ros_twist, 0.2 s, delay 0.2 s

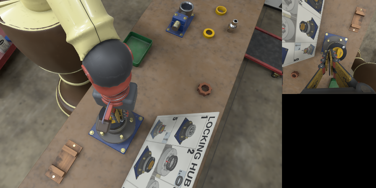R 519 -345 183, 0 -1 -100, -99 -15 0, 4. Camera 629 -487 726, -13 38 -91, 94 35 1

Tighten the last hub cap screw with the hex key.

twist: {linear: {x: 0.011, y: -0.008, z: 0.000}, angular: {x: 0.00, y: -0.03, z: -2.21}}
gripper: {position: 0.000}
